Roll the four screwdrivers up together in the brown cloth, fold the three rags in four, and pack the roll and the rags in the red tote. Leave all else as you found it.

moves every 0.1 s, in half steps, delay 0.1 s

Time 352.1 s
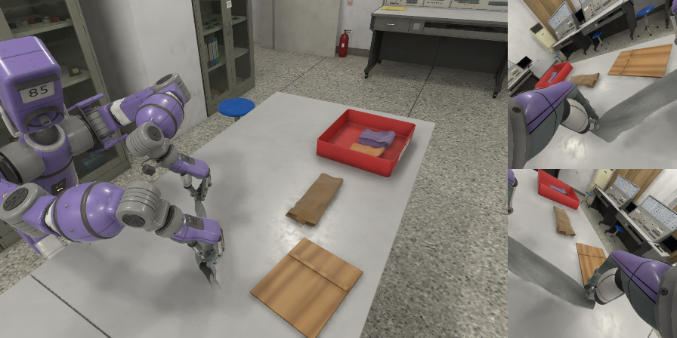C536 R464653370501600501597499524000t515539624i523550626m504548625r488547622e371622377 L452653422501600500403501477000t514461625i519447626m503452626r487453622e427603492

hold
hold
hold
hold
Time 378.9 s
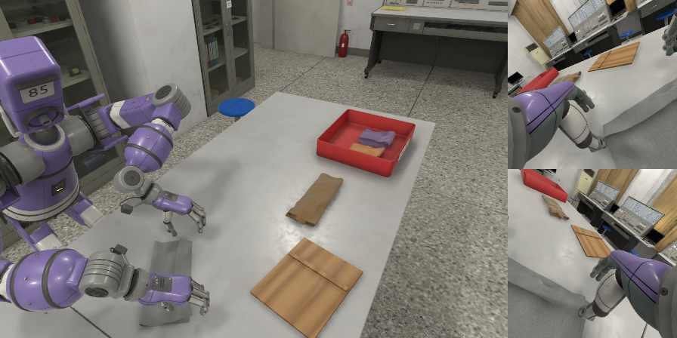C536 R450679356513599509598486512062t515508625i521585625m504585625r488586621e347643353 L440679415514599494401514492063t515492624i521414626m504414625r487414621e427609484

hold
R490496501500506500500e487486489 L504496494500506500500
R478490505500512502500e471486483 L507490488498512502500
R459484510502520502500e455486474 L511484483496522502500
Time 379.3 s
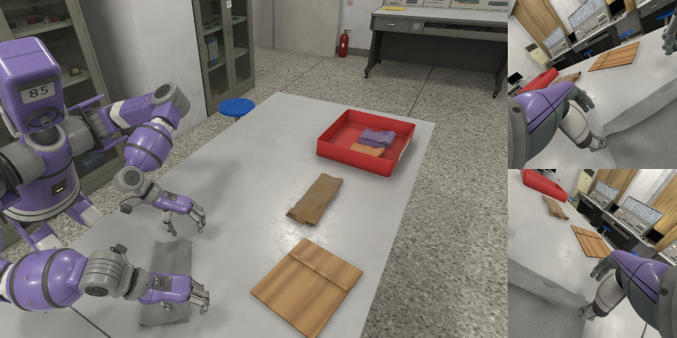C536 R448679356513599508599486509062t515508625i521585625m504586625r488586621e344641351 L440678414514599494401514495063t515492624i521414626m504414625r487414621e427608484

R449480515504526502500 L513480479496530504500
R447480515504530502500 L515478477498534504500
R447480517506530504500 L515480475496536504500
R455486520506530504500 L513486475496536504500
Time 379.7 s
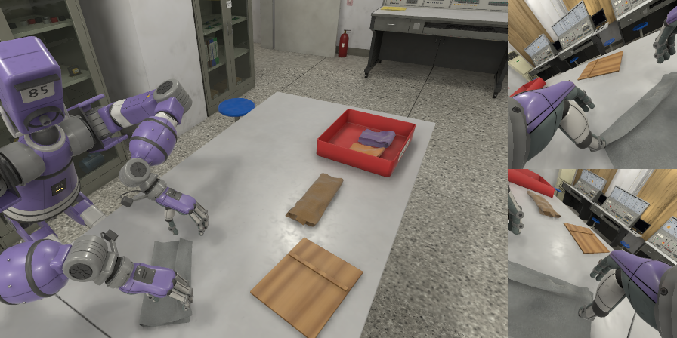C536 R438675359513599508599488490062t515508625i521585625m504586625r488586621e333639346 L443674409510599489402511516063t515492624i521414626m504414625r487414621e428607490

R465490520506530502500 L511490475496536504500
R471494523504530500500 L509494472496536504500e503504516
R475496523504530500500 L507496472496536504500
R477498523506530500500 L507496472496536502500
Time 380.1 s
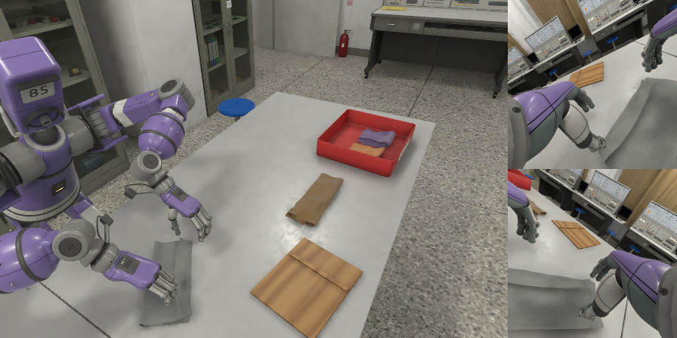C536 R431672363514599508594489469062t515508625i521585625m504586625r488586621e329638344 L445672403504599485409509540063t515492624i521414626m504414625r487414621e429608494

R479498523506530500500 L507498472498534504500
R481498523504530500500 L507500472498534504500
R483500523504530500500e510492502 L505500474498536504500
R485502521506528500500 L501502476498536504500
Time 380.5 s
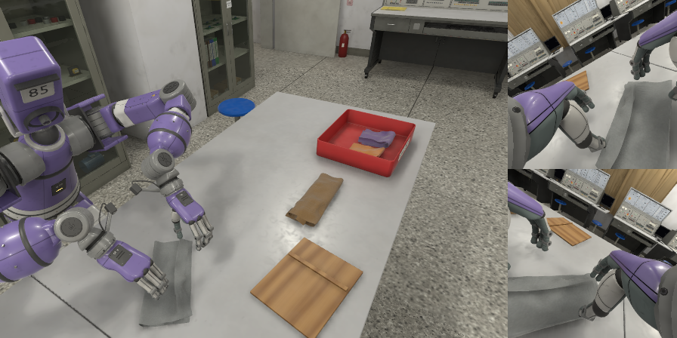C536 R427672368516598508585490449062t515508625i521585625m504586625r488586621e330637344 L446672398497599484422508562063t515492624i521414626m504414625r487414621e430612495

R487502519506528500500 L499502476498534504500e502510494
R489504519504530500500 L497504474498536504500e502512492
R491504518504530500500 L497502476498536504500
R493504520504528500500 L497504478500536504500
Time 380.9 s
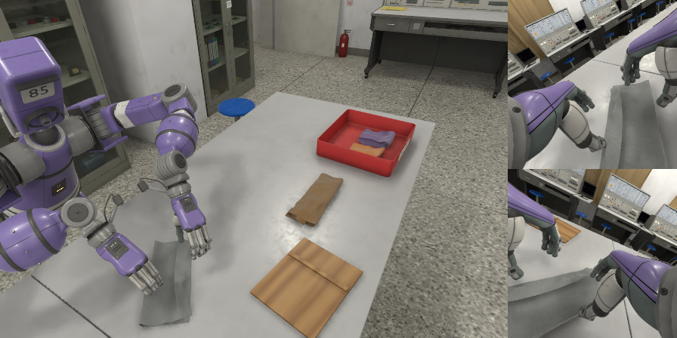C536 R424673371518598508574492434062t515508625i521585625m504586625r488586621e332637345 L446672393491598484437507578063t515492624i521414626m504414625r487414621e430613494

R493504518504528500500 L497506476500534504500
R493508518504530500500 L495506476500536504500
R493508518504532500500 L493508478500536504500
R495510516504532500500 L493510480500536502500
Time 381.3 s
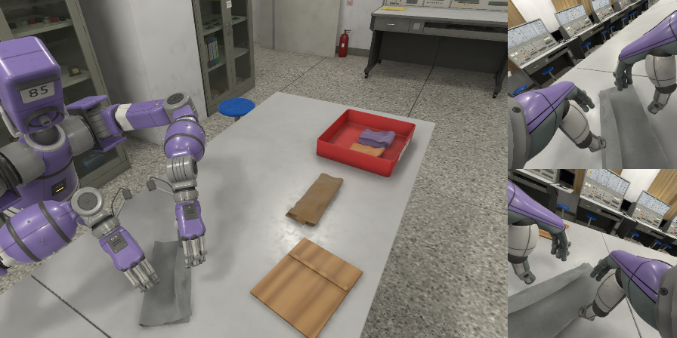C536 R423673375520598507559494419062t515508625i521585625m504586625r488586621e337638347 L444673388484598487459505591063t515492624i521414626m504414625r487414621e431620490

R497512516504532500500 L491512482502536502500
R497514514502532500500 L491514482502536502500
R497512512502530498500e529504517 L491514482500534502500
R498510510500524500500e525494515 L493510486500528500500
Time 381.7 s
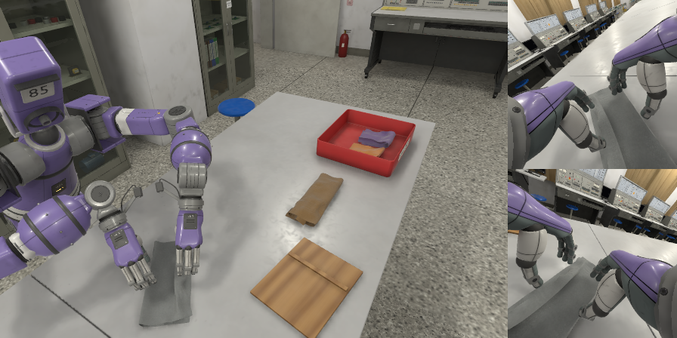C536 R422676378522597505538496408062t515508625i521585625m504586625r488586621e344640351 L443676384479597493483504598063t515492624i521414626m504414625r487414621e431628483

R500508508500518500500e519488511 L495506490500520500500
L496502494500510500500
hold
L500500500
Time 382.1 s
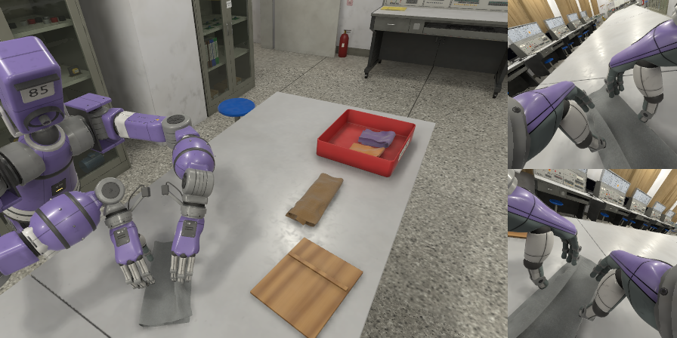C536 R422678380523597502525496403062t515508625i521585625m504586625r488586621e348639353 L441677382477597496498504600063t515492624i521414626m504414625r487414621e430632478

hold
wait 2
R500510498 L500510500
R500520498 L500520498
R500530496 L500530498
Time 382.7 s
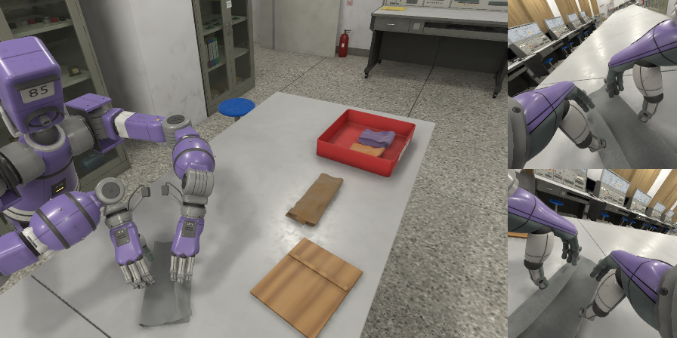C536 R422679380523597502526496403062t515508625i521585625m504586625r488586621e348640353 L441679382478597496498504600063t515492624i521414626m504414625r487414621e430633478

R500530496 L502530496e498510496
R500526498 L500526498
R500520500 L500520498
R500516500 L500516500
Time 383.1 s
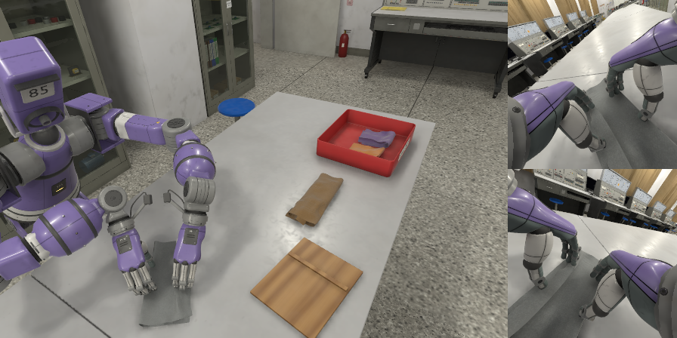C536 R422684379523597502526496403062t515508625i521585625m504586625r488586621e347642353 L441684382478597496498504600063t515492624i521414626m504414625r487414621e429634477

R500514500 L500514500
R500510500 L500510500
hold
hold
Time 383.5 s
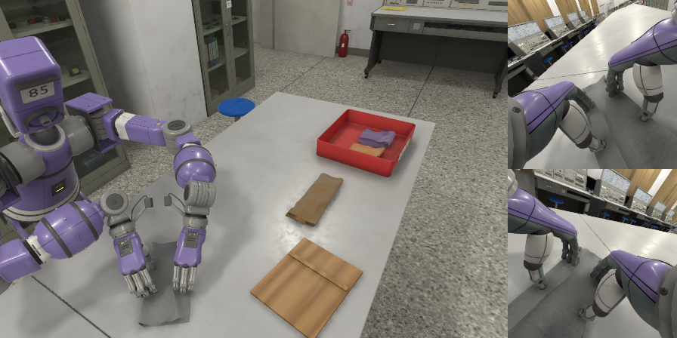C536 R422686379523597502526496403062t515508625i521585625m504585625r488586621e347644353 L441686382478597496498504600063t515492624i521415626m504414625r487414621e429636477

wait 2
Rt500503500i500496500m500496501r500495500 Lt500495500i500504500m500504500r500505500
R500504500502500500500t500504500i500495500m500495501 Li500505500m500505500
Rt500504500r500495500 Lr500505500
Rt500504500i500495500m500495500r500495500 Lt500495500i500505500m500505500r500505500
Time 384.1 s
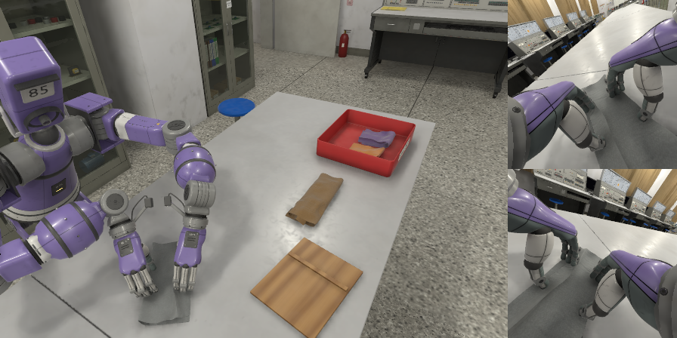C536 R422686379523597502526496403056t515511625i521581625m504582625r488582621e347644353 L441686382478597496498504600056t515489624i521418626m504418625r487418621e429636477

R500504500t500504500i500495500m500495500r500495500 Li500505500m500505500r500505500
Rt500504500i500495500m500495500r500495500 Lt500496500i500505500m500505500r500505500
Rt500504500i500495500m499495500r500495500 Lt499496500i500505500m500505500r500505500
R500502500500500500500t500504500i500495500m499495500r500495500 Lt499496500i500505500m500505500r500505500
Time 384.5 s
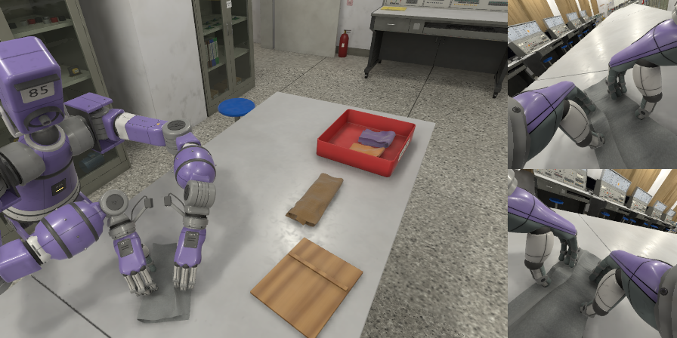C536 R422686379523597502526496403048t515514625i521576626m505578625r488577621e347644353 L441686382478597496498504600048t516486624i521423626m504422625r487424621e429636477

Rt500504500i500495500m500495500r500495500 Lt499496500i500506500m500505500r500505500
Rt500505500i500495500m500495500r500495500 L500504500498502500500t500495500i500506500m500504500r500505500
R500504500498500500500t499505500i500494500m500495500r500496500 Lt500495500i500506500m500504500r500505500
Rt499505500i500494500m500495500r500496500 Lt500495500i500506500m500504500r500505500
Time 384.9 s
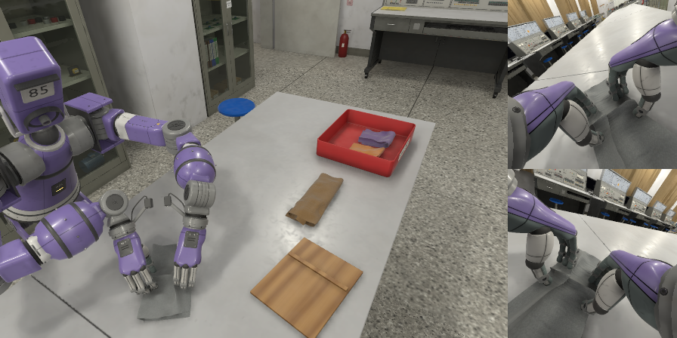C536 R422686379523597502526496403036t516519625i521569626m504572625r488569621e347644353 L441686381478597495499505600037t515482625i521431626m504428625r487431621e429636477

Rt500506500i500494500m500496500r500496500 Lt499495500i500506500m500504500r500505500
Rt500506500i500494500m500495500r500496500 L500504500498498500500t499495500i500506500m500504500r500505500
R500504500498500500500t500506500i500494500m500495500r500496500 Lt499494500i500506500m500504501r500505500
Rt499507499i500494499r500496500 L500504502498500502500t500494500i500506500m500504501r500505500
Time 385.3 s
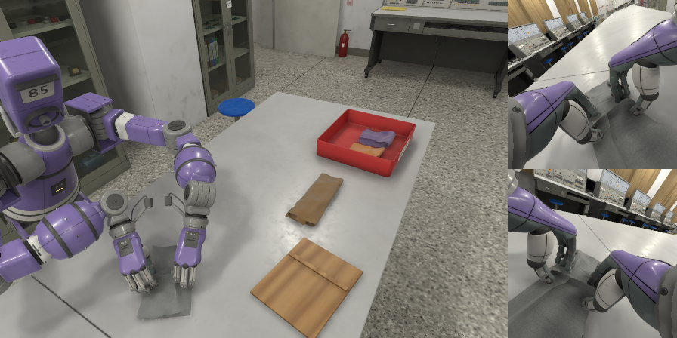C536 R422686379524597501526495404025t516525625i521562626m504567625r488565621e347644353 L441686381478597494498505600026t515477625i521438626m504433625r487437622e430636478

R500502502498500500500t499507499i500494499m500495500r500496500 L500504502496500502500t500494500i500506500m500505500r500505500
R500502500496500500500i500495500m500496500r500496500 Lt500494500i500507500m500506500r500505500
R500502502t500504500m500496500r500496500 L500504500496500500500t499494500i500507500m500506500r500505500
R500502502496500500500t500504500i500496500m500495500r500495500 L500504500t499494500i500507499m500505500r500505500
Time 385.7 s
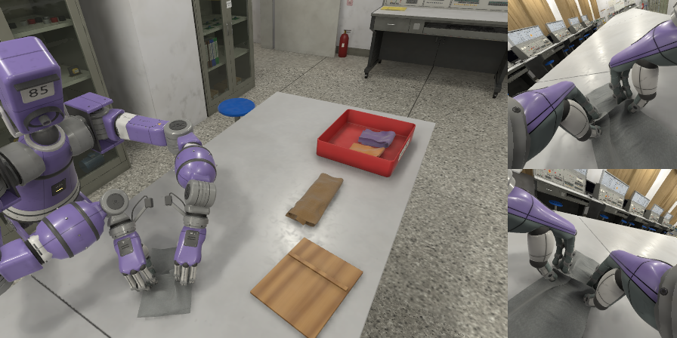C536 R422686379524597498526492404013t515531624i521555625m504563625r488560621e348644354 L441686382477597492498508600013t516470625i521445626m504439626r487443622e430637479

Rt500504500i500495500r500495500 L502504502496500500500t499493499i500507498m500506499r500505500
R502504500496500498500t500505500i500495500m500495500r500495500 L502504502496500500500t499492499m500506499r500505500
R502504500t500506500i500494499m500494500r500495500 Lt499496499m500506499r500505500
R500502500t500507500m500494500r500495500 Li500502499m500505500r500505500
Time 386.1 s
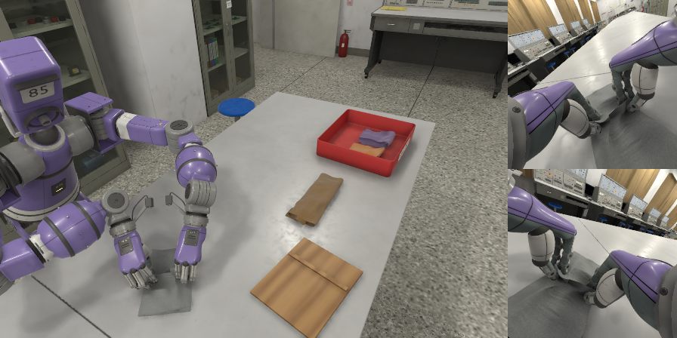C536 R422686379525597496526490404008t515533625i521552626m504559626r487554621e348644354 L441686382478597490498510599006t516468625i521449626m504445625r487449622e430638480

Rt500502499m500493499r500495500 Lm500505500
Ri500498499m500493499r500496500 L500504500m500506500
Rm500493499 Lt500495499i499501499m500504499
R500502500m500494499 L502504500t501486496i499507498m500503498
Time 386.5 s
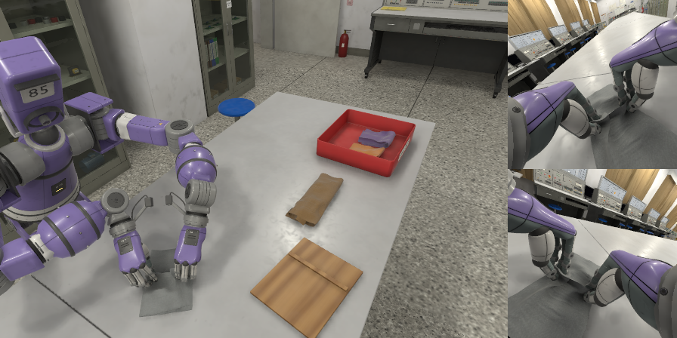C536 R422686379525597496526489404004t515532625i521549625m504554626r487548622e348644354 L441686381478597489498511599004t515468625i522449626m504449626r487453622e430638480

Rt500510498i500497499m500498499 Lt502476492i498512495m500505496
Rt501520494i499492496m500496497 Lt503470488i498516493m500507495
Rt502529490i498487494m500494496
Rt502530488i498484492m501493495
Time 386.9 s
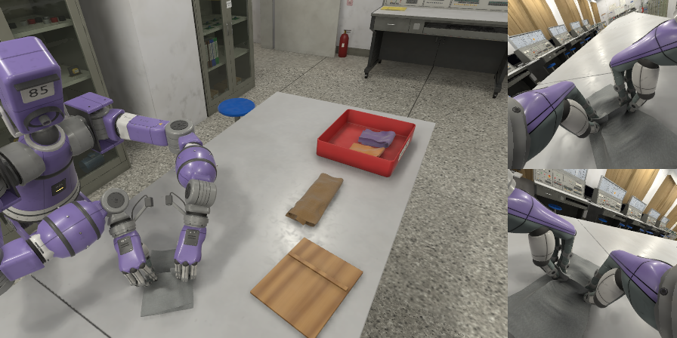C536 R422686379525597496526489404002t516533625i521549625m504551626r487547622e348644354 L441686381478597489498511599000t514464624i522450626m504450625r487454622e430638480

Ri497484493m501492496 L500502500
Li493513494
hold
Ri497484492m500491496 Lt503473489i492513494m502508496
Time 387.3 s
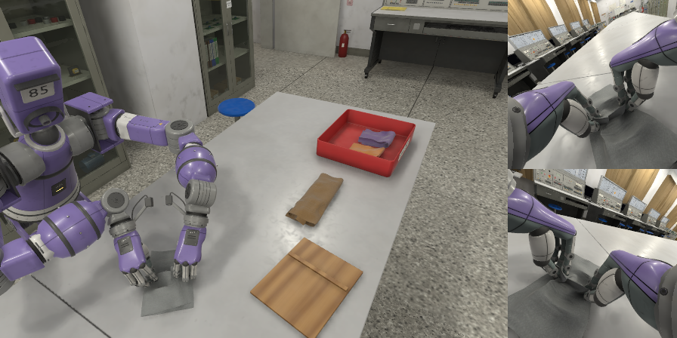C536 R422686379525597496526489404001t516535625i522548625m504552626r487547622e348644354 L441686381478597489498510599000t515464624i527451625m503449625r487454622e430638480

R500500500t502529488 L500498500
R500494500 L500492500
R500486500502500502500 L500486500502500500500m500509496
R502480500 L500482500
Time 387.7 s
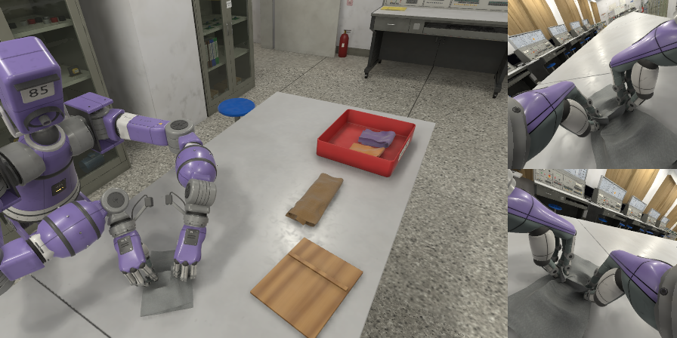C536 R422685379525597496526490404000t516536625i522549625m503551626r487547622e348643354 L441685382478597490498510599000t514462624i527451625m505449625r487454622e430637480

R502478500502500500500e500482498 L500478500502500500500
R500474500502500500500 L500474500502500500500i492514494m501509496
R498470500504500500500 L500468500502500500500t504475490
R500464498e498466496 L502464500504500500500t504475489
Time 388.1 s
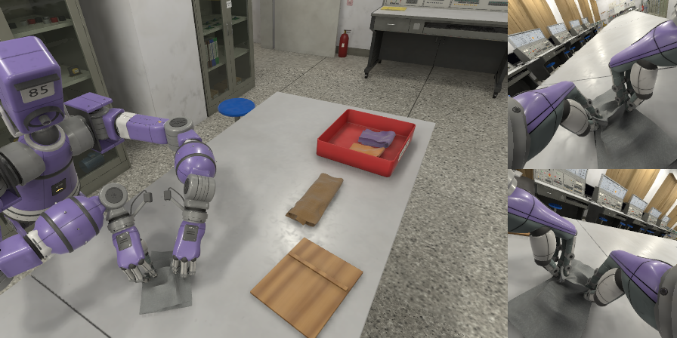C536 R422681379524597497526491404000t516536625i522550625m503551626r487547622e349641354 L441681382478597491498509600000t514461624i527451625m504450626r487454622e430635480

R500460498502500502500e498450496 L502460500i494515493m500509495
R502456498502500502500e496442496 L502456500504500500500m500510495
R504456500504496502500e498452500 L504456502504496500500i495516493
R508454498504492502500e494462498 L508454504504492500500
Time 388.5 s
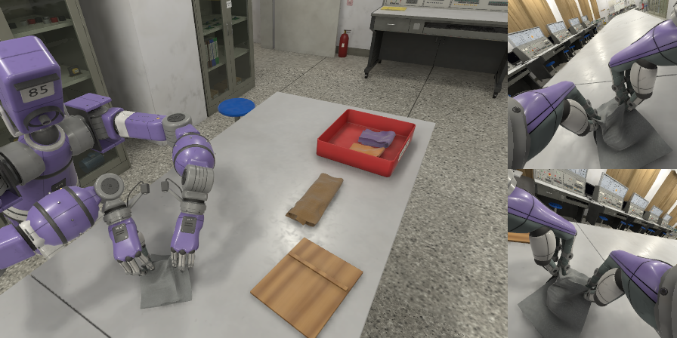C536 R422673379523597499526493404000t516536625i522550625m503551626r487547622e348632353 L441673382478597493498507600000t513460624i523450626m504450626r487454622e430630479

R514450499502486502500 L514452509502486502500i497518492
R520448499502480502500 L517450515502482502500e501462516
R524448499502474502500 L521450517502478502500e499458524
R526448497500472502500 L523448517500474502500
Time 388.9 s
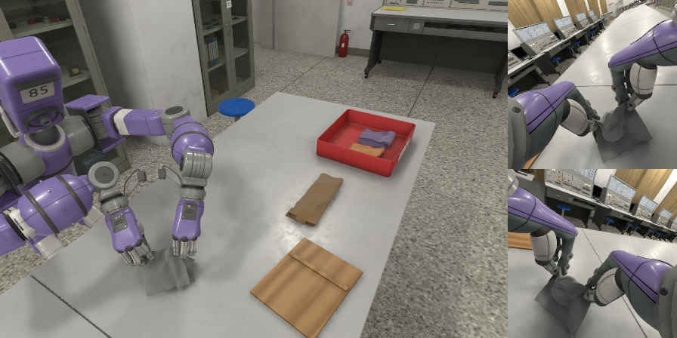C536 R425663379522598503535495406000t516536625i522550625m503551626r487547622e348625353 L444663383477597493489504599000t512461624i522450626m504450626r487454622e430624480

R528454497500472500500 L523454517500474502500
R532466502500474502500m502492496 L523464517500474502500
R536470500500474502500 L527468519500474500500
R538474502498472502500 L527474519500474500500
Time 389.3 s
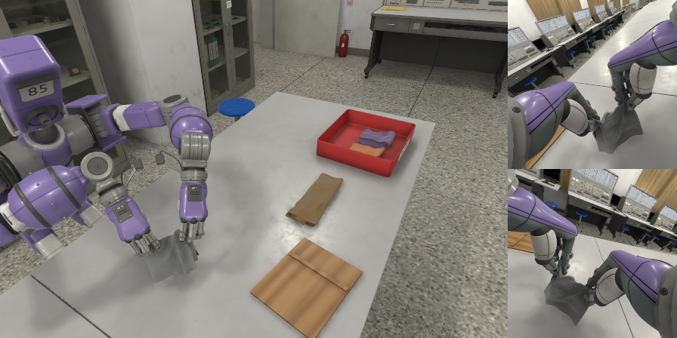C536 R431653379519598508554497416000t516536625i522550625m504551626r487547622e348621354 L449653387478597488469504595000t512461624i522450626m504450626r487454622e430615487

R538476502498472500500 L525478519500474502500
R536480504498472500500 L523482517500474502500
R538482504498472500500 L525478517500474502500
R538480504498472500500 L525480519500474502500e493472518
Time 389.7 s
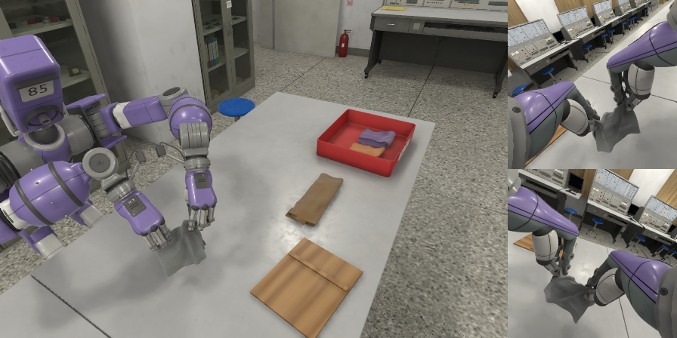C536 R439648380516598510570496429000t516536625i522550625m504551626r487547622e350620356 L454648391479597484451504587000t512461624i522450626m504450626r487454622e429611491

R538480504498474502500 L525480519500474500500e493472514
R538480502498474502500 L525478519500474500500
R538478504498472500500 L525478517498474500500
R536480502498474500500 L525480517500474502500
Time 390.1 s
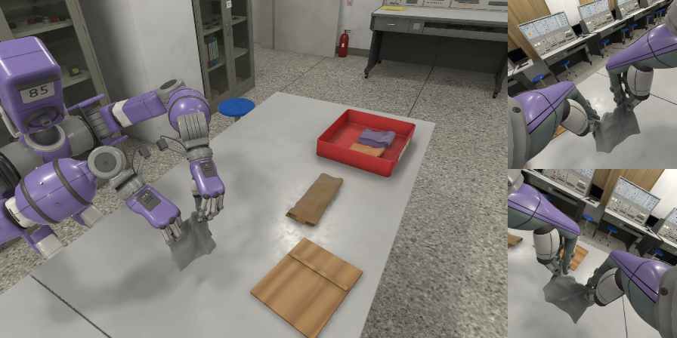C536 R447644381512599512582496443000t516536625i522550625m504551626r487547622e354619359 L460644395482596480436504577000t512461624i522450626m504450626r487454622e428607494

R534480502498476500500 L523482517500476502500
R530484502500480500500 L519484515500480500500
R520490501500484500500 L513488511500486500500
R510496501 L506494504500492500500
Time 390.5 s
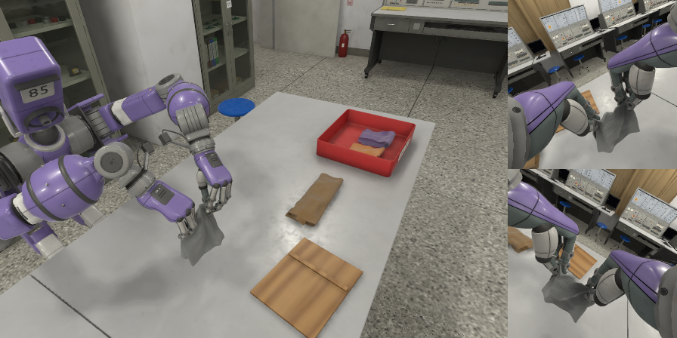C536 R453640381510599513590496457000t516536625i522550625m504551626r487547622e358618363 L464641397484596477425504566000t512461624i522450626m504450626r487454622e427604495

hold
hold
hold
hold
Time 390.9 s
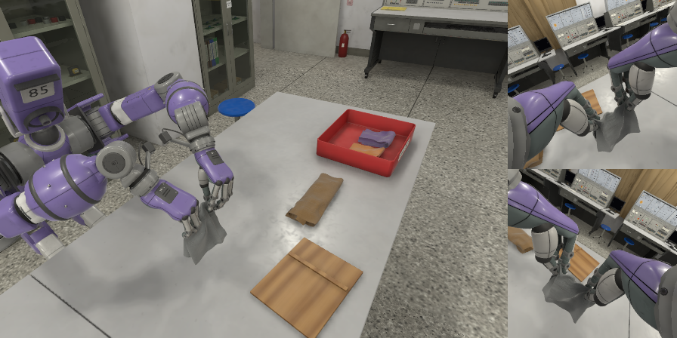C536 R454640381510599513591496460000t516536625i522550625m504551626r487547622e359618363 L465640398485596477423504564000t512461624i522450626m504450626r487454622e427603495

hold
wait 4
B500501500
B500503500
B501504500
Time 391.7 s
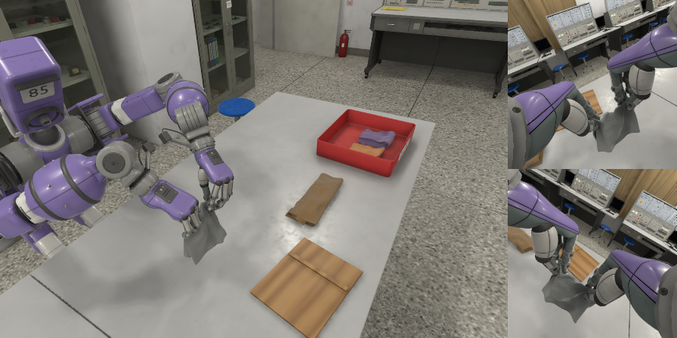C536 R454640382510599513591496460000t516536625i522550625m504551626r487547622e359618364 L465640398485596477423504564000t512461624i522450626m504450626r487454622e427603496

B501506500
B501508500
B501511499
B502513499
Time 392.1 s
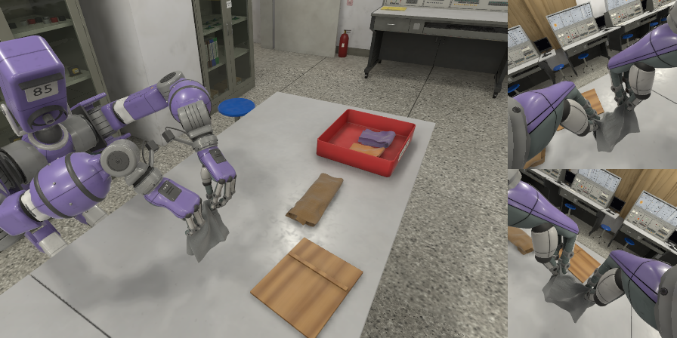C536 R456640384510599513591496459000t516536625i522550625m504551626r487547622e361618366 L467640401485596477423504564000t512461624i522450626m504450626r487454622e429603498

B502514499
L502500502 B502515500
B502518500
B502520499
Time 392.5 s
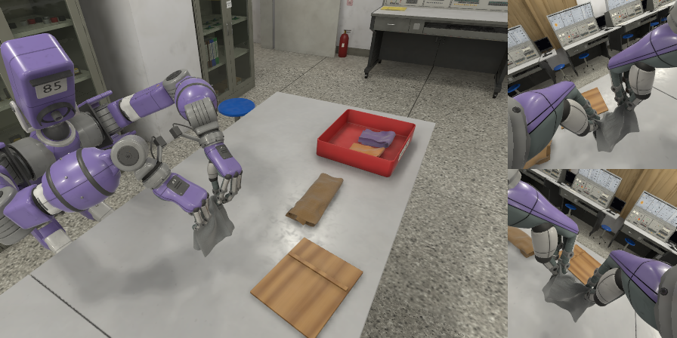C536 R460640388510599513591496459000t516536625i522550625m504551626r487547622e364618370 L470640405485596477423504564000t512461624i522450626m504450626r487454622e432604501

B503521499
B503523499
B503525499
B503526499
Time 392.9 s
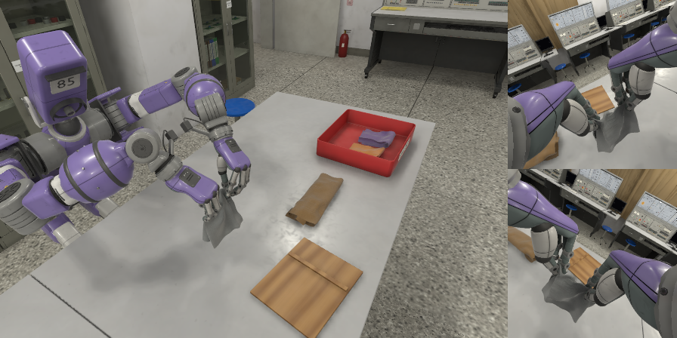C536 R465640395510599513591496459000t516536625i522550625m504551626r487547622e369618377 L476640411485596477423504564000t512461624i522450626m504450626r487454622e438603508

B504527499
B504529499
B504530499
B504532499
